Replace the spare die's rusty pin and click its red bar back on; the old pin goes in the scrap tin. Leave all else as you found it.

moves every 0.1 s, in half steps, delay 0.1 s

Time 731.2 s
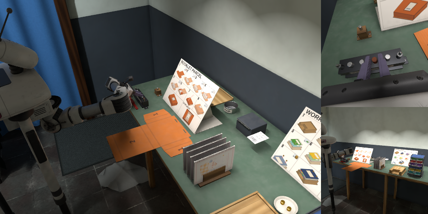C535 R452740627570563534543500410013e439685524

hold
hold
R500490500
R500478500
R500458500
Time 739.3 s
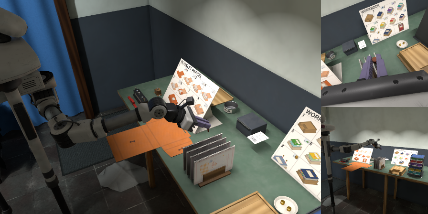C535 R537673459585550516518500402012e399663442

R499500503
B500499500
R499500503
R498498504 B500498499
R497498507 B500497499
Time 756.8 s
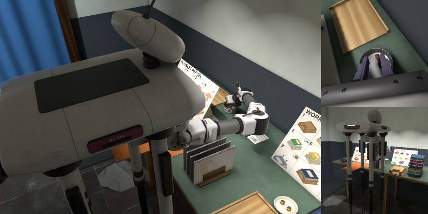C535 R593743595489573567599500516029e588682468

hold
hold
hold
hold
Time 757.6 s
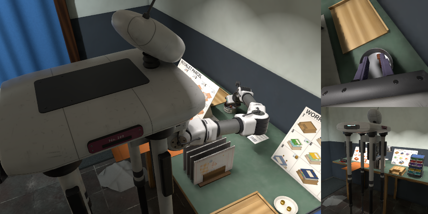C535 R593743595489573567599500516029e588682468

R501476497
R504454495
R507434489500504500500
R516416476503512501500
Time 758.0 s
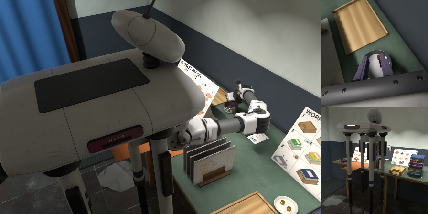C535 R594736594489573567599500516029e589679467

R526406461503522501500
R536398448504532500500
R541394440504538500500
R541390437504544500500
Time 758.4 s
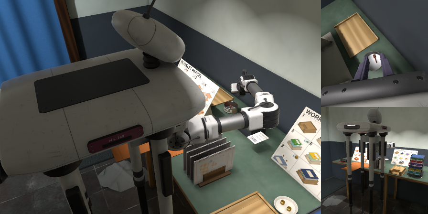C535 R600716585502572570600499498029e591664457

R541388440504550500500
R532396452505558497500e479404469
R521408469505564497500e485444490
R510422485506566494500e494484520
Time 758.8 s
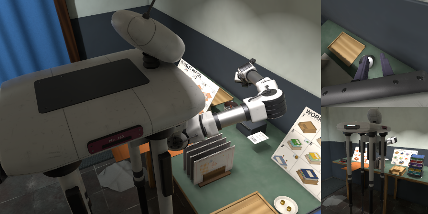C535 R607694573529569566592499461029e589642446

R502434496506568494503e494492548
R497440502506570494500e491496573
R493442504506568494500e484490585
R492448502504564495500e483502588
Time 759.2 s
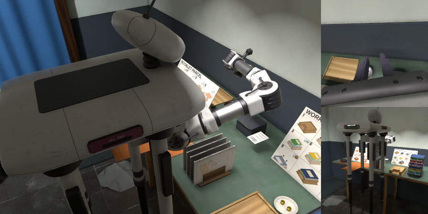C535 R607680572559565547563499422029e587639454

R491454501503558493500e478498583
R490464499502548496500e475492571
R492472498501538497500
R495482499501526497500
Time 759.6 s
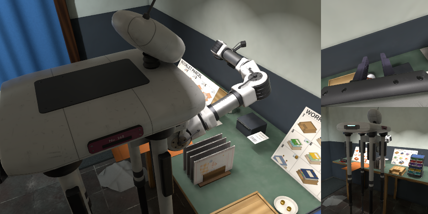C535 R606671572575562523529500404032e583638470

R496488500501514497500
R498494501500506500500
hold
hold
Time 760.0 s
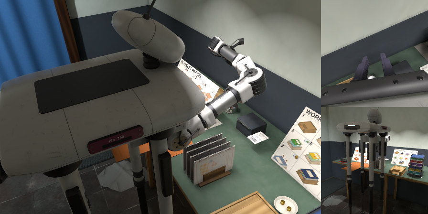C535 R605668572577562516520500402032e580636475

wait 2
B499500500
B492501502
B480503505
B466506508
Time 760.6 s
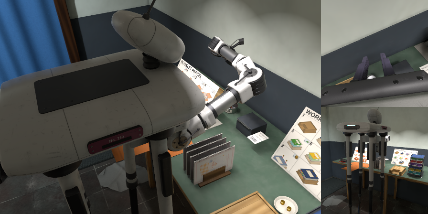C535 R604669572577562516520500402032e579636475

B453508511
B444509514
B439509515
B438509515
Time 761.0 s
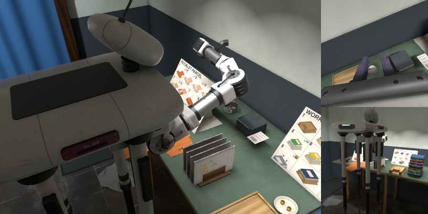C535 R582669571576562518523500403032e560636474

B441509514
B449508512
B459507510
B472505507
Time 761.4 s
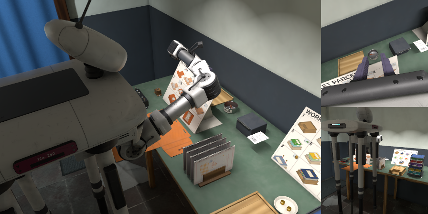C535 R551668569576562521527500404032e533636471

B486502504
B497502501
B501506502
B501511504
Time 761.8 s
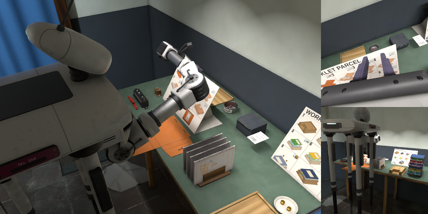C535 R541668568576562522528500404032e525636470

B500517506
B499523507
B499528508
B499532510
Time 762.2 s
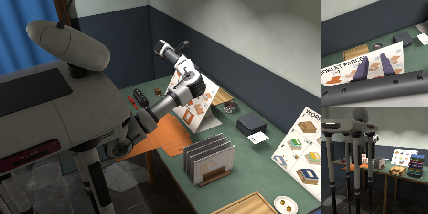C535 R535668578575562524530500405032e519636481

B499535512
B498538513
B498541513
B499543513
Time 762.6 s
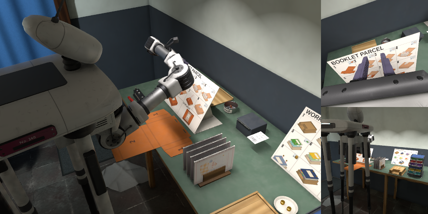C535 R522669593574562526533500406032e510636494

B499543514
B499543514
B499543514
B499543514
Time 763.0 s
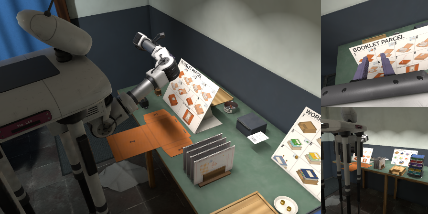C535 R504669613573562529537500407032e496636514

B499541513
B499538512
B500534511
B500531510
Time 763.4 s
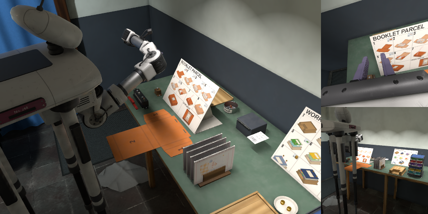C535 R486669631572562532540500408032e483636532

B500526509
B499522507
B499516505
B500511503
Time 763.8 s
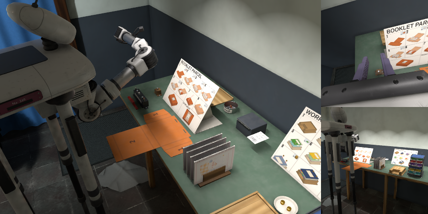C535 R474669644571562533543500410032e473636544

hold
hold
hold
hold
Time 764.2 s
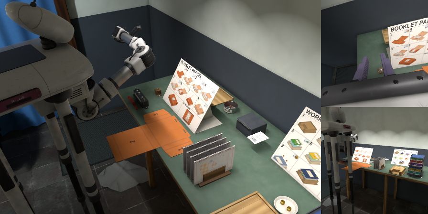C535 R472669646571562534543500410032e471636547

hold
hold
hold
R500508500
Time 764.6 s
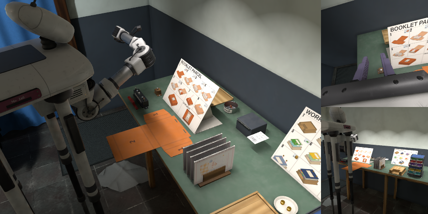C535 R472669646571562534543500410032e471636546

R500520500
R503542501
R505560501
R507582503
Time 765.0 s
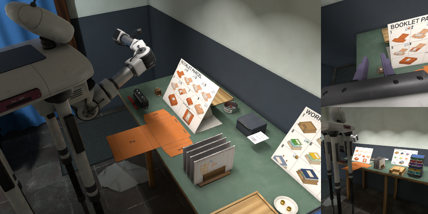C535 R472675646571562534543500410032e472638547

R507600503
R505614504
R505618501
R505620501
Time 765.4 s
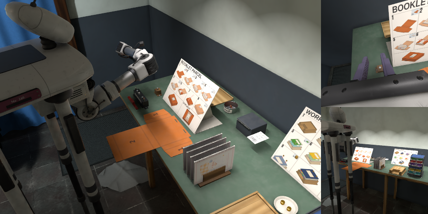C535 R473696647571562534543500410032e474648549

R507620503
R505616504
R505608501
R505590501
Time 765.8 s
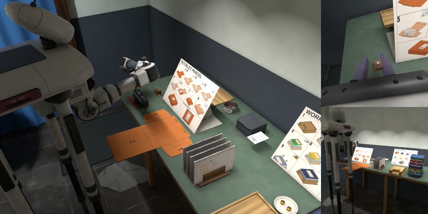C535 R475721648571562534543500410032e474661551

R504572500
R503548501
R500530500
hold
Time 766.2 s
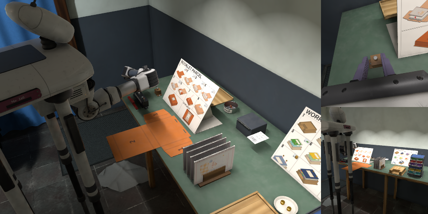C535 R476734648571562534543500410032e474670553

R500504500
hold
hold
R507504503499500498497
R510512505499500498493
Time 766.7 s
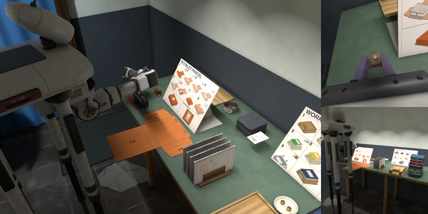C535 R476735648571562534543500410032e473671553

R517522508
R521528511
R519526507
R509520504
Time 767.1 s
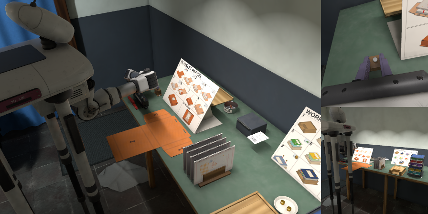C535 R480740650571562533543499409025e473673554

R503512501
hold
hold
R500500500500500500476
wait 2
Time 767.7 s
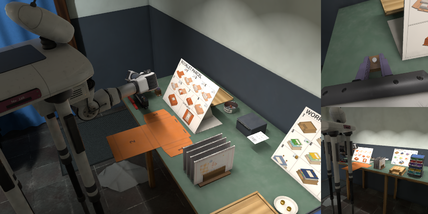C535 R480742650571562533543500410025e472675554

hold
hold
hold
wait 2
R500490500
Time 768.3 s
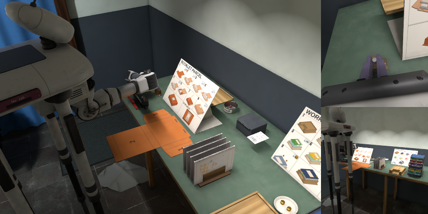C535 R480742650571562533543499410012e472675554

R500478500e504480495
R500460500e506470494
R500446500e506464494
R495444496500500500500
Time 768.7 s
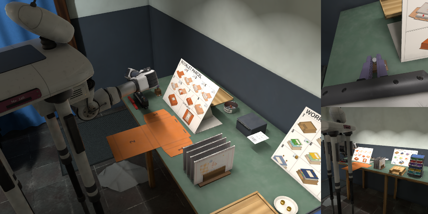C535 R480736650571562534543500410012e473672553

R486452488
R466472474
R450488460
R435498446
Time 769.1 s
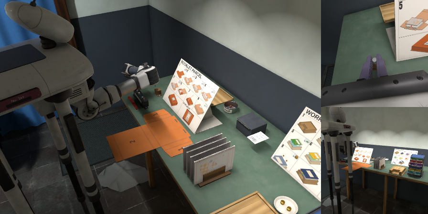C535 R474728645571562534543500410012e475666551

R425500438
R420500438
R424502441e492484510
R440508452e486474516
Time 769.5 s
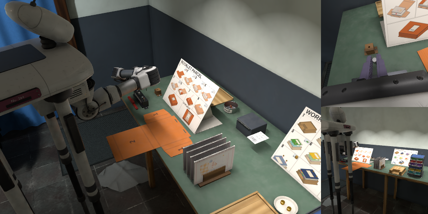C535 R460728633571561534543500410012e476665550

R458514465e490480511
R476520480
R489520493501500502500
R497514499
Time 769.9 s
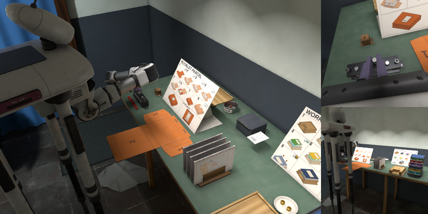C535 R452731627571562534543499410012e474662552

hold
hold
hold
R500506500
R501512502
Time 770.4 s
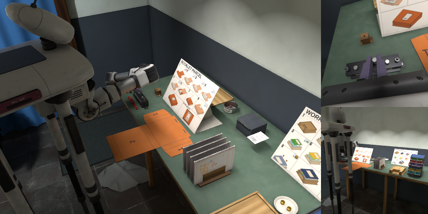C535 R452732627571562534543500410012e474663552

R501516502
R500514500
R500510500
hold
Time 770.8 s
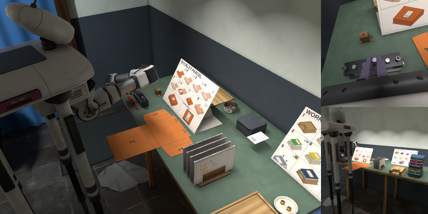C535 R452735627571562534543500410012e473665553

hold
hold
R500506500
R500512500
R500520500
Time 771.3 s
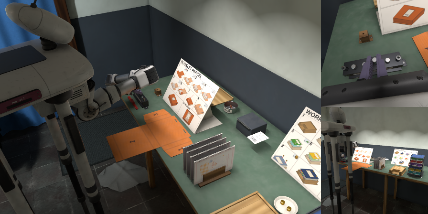C535 R452737627571562534543500410012e473666553

R500524500
R500522500
R500514500500500500510
R500506500500500500509
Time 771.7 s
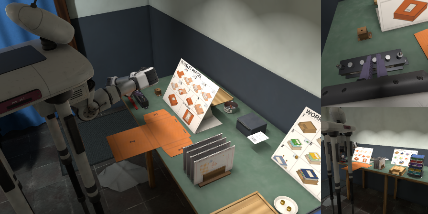C535 R452740627571562534543500410012e473668554

R500504500
hold
hold
hold
hold
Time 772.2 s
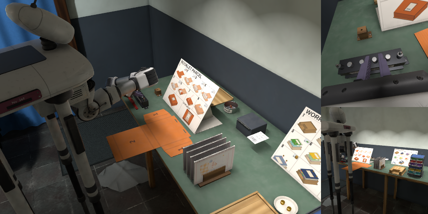C535 R452741627571562534543500410021e473669554

R499490498
R496480498500500500505
R489472497
R478474495500500500525e490478511
R457486491e474470527
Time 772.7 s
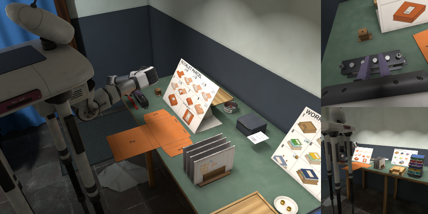C535 R451737627571562534543500410021e473667553

R442504489500500500532e463480539
R436524487
R444532489498500501509
R462530491
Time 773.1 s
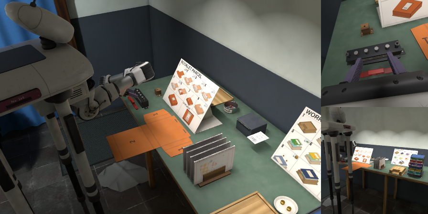C535 R441738624571562534543500410062e467664560

R478520495
R489512497
hold
hold
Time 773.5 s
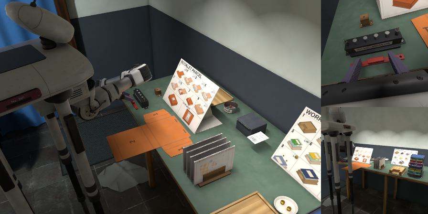C535 R435742623571562534543500410068e464668563

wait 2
R504506502
R508514505500500500496
R513524506
R514532508
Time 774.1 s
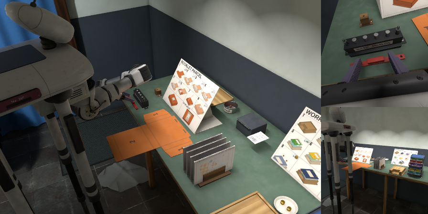C535 R435744624571562533543500410068e464669563

R510530505500502500500
R504522502
R501510502
hold
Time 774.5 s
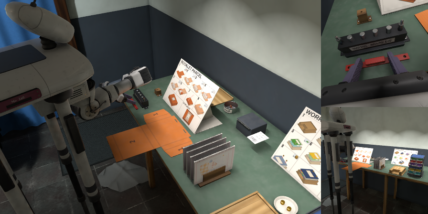C535 R438749625571562533542500409064e463672563

hold
R500500500501500502474
hold
hold
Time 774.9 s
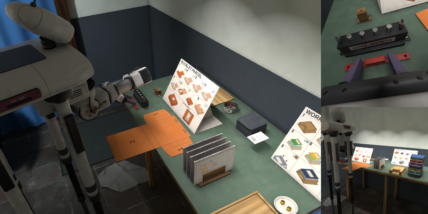C535 R438750625571563533542500409064e463672563

hold
hold
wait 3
R500490500
R500478500
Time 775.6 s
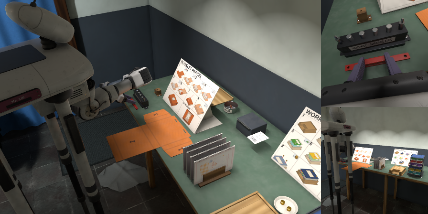C535 R438750625571563533542500409049e464672563

R500456500
R500436500
R504424502e506444491
R509424504e499420494
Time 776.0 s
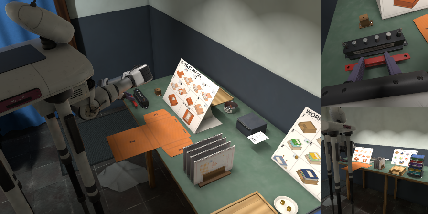C535 R438741625570563533542501409049e465667562

R526442512e501432490
R543466521
R554490523
R554502523
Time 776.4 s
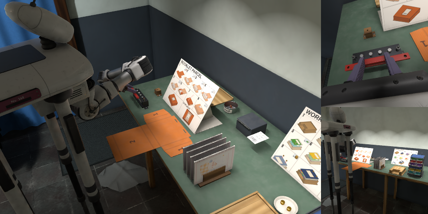C535 R443729627571563533542500409049e466655559

R537510515
R519512507
R505510504
R501504502
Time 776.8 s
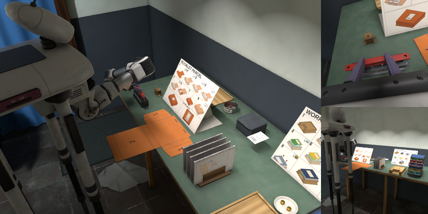C535 R450731631571563533542500409049e469656557

hold
hold
R500504500
R500512500
R500518500
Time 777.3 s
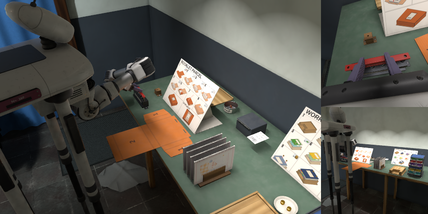C535 R451732631571563533542500409049e469656557

R500520500
R500520500
R500518500
R500524500
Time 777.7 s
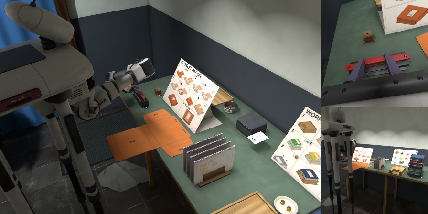C535 R451735631571562533542500409049e468658557

R500528500
R500528500
hold
R500520500
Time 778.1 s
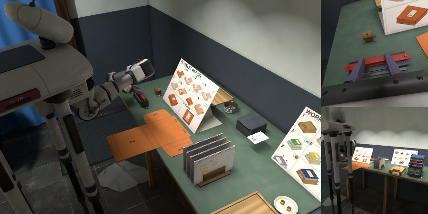C535 R451735631572561534542501409049e468659558

R500512500
R500504500
R498498501
R498496501
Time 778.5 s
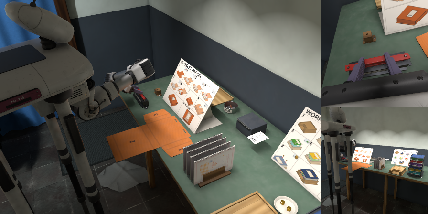C535 R451735631572561534542500409049e468659558

hold
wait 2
R500500500498500501523
hold
hold
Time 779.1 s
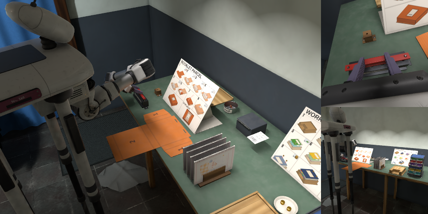C535 R451735631571562533542500409049e468658557

hold
hold
R500500500500500500500
hold
R497492499
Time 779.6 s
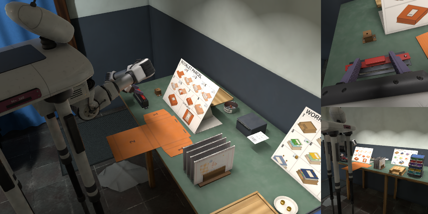C535 R451735631571563533542500409072e468658557

R493480497500500500503
R487462494
R478446490500500500513e497460495
R465430484
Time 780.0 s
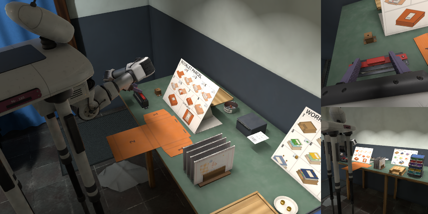C535 R449729630571563533542500409074e468656557

R455422480500500500512
R455428480
R462440483500502500503
R474460488
